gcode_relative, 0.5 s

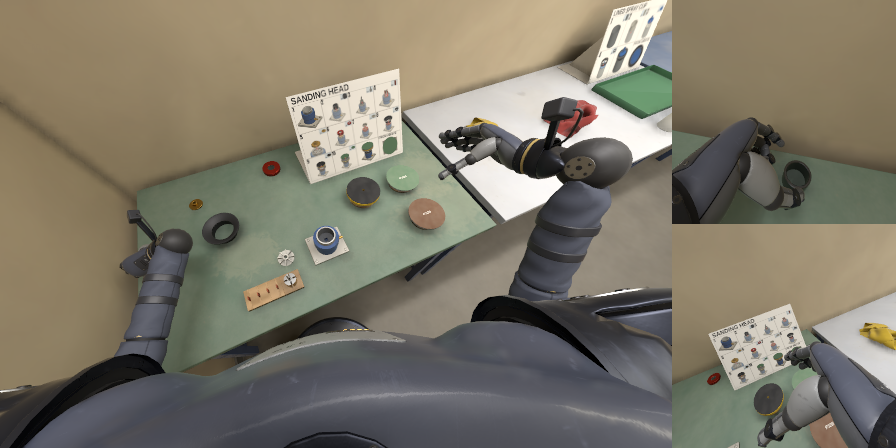R 449 -299 336, 29 70 -65, 93 -38 1, 96, tips 15 -12 123, 21 106 124, 4 106 125, -13 107 122, -28 104 102. L 441 523 61, 54 45 -71, 64 -77 0, 44, tips 15 -7 124, 15 -87 126, 6 -44 75, -10 -40 66, -21 -39 60. Base. Camera 115 -9 690, 48 -7 -87, -14 -99 0

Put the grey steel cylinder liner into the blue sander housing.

T2 G91 G1 X4.6 Y2.8 Z-8.0 A0.0 B0.0 C0.0 S43.7
